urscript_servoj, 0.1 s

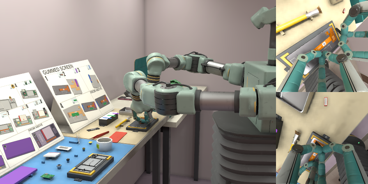R joints 97 58 -90 109 -128 111 31, 491 -320 41, 14 -3 -99, -95 27 -14, 1, tips 0 -6 132, 9 4 132, -9 4 131. L joints 87 -7 -84 61 -98 80 -64, 500 -232 30, -14 -53 -84, -22 -80 55, 3, tips 0 9 147, 8 -5 146, -8 -5 146. Torso joints 251. Camera 416 1206 458, 8 -98 -20, -100 -8 -1
servoj([1.6929, 1.0060, -1.5680, 1.9010, -2.2329, 1.9337, 0.5360]) # right
rq_move(253) # right
set_thumb([0.000, -0.006, 0.132]) # right
set_index([0.009, 0.004, 0.132]) # right
set_middle([-0.009, 0.004, 0.131]) # right
servoj([1.5220, -0.1279, -1.4625, 1.0619, -1.7030, 1.4040, -1.1167]) # left
rq_move(250) # left
set_thumb([0.000, 0.009, 0.147]) # left
set_index([0.008, -0.005, 0.146]) # left
set_middle([-0.008, -0.005, 0.146]) # left
set_torso([0.251])

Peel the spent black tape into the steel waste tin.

servoj([1.6935, 1.0048, -1.5679, 1.8992, -2.2326, 1.9341, 0.5351]) # right
rq_move(255) # right
set_thumb([0.000, -0.002, 0.129]) # right
set_index([0.004, 0.001, 0.128]) # right
set_middle([-0.004, 0.001, 0.128]) # right
servoj([1.5295, -0.1186, -1.4633, 1.0690, -1.7009, 1.4135, -1.1176]) # left
rq_move(224) # left
set_thumb([0.000, 0.011, 0.147]) # left
set_index([0.016, -0.013, 0.150]) # left
set_middle([-0.017, -0.013, 0.150]) # left
